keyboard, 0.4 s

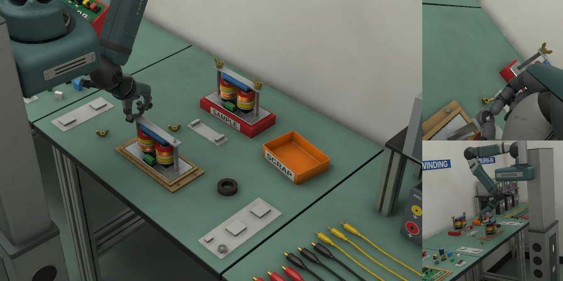R -196 1026 1383, 2 100 0, 55 -1 83, 6, tips 17 31 107, 18 61 108, 6 44 67. Base. Camera 1136, 0 62 78, 100 1 0

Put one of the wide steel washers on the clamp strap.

> r5 x1 thumb 0 -1 0 index -1 3 2
